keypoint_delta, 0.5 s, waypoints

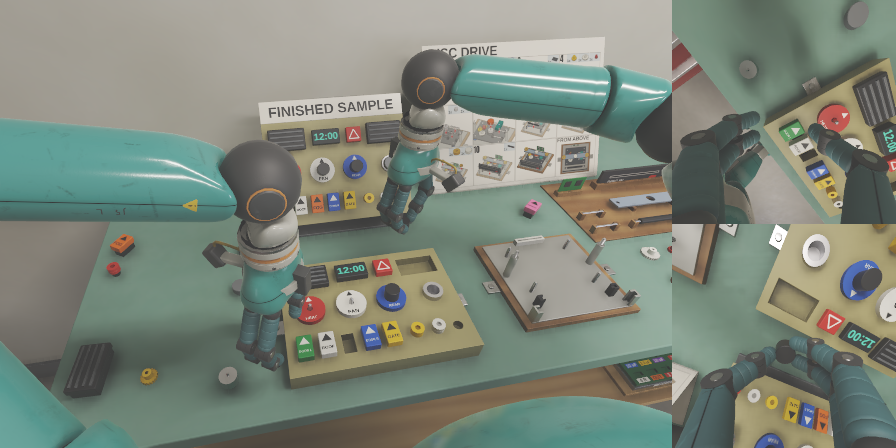R 121 427 492, -1 100 0, -75 0 -66, 14, tips 0 -16 145, 12 14 147, -12 15 147. L -63 435 280, 0 100 1, 38 -1 92, 53, tips 0 36 146, 12 -34 147, -12 -34 146. Base. Camera 1319, 1 67 74, 100 -1 0

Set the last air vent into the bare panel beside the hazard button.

R423504390490500489511499507t500510496i500493498m500491497 L351500488536501475463500523t500501500i500500500m500500500 B500500500
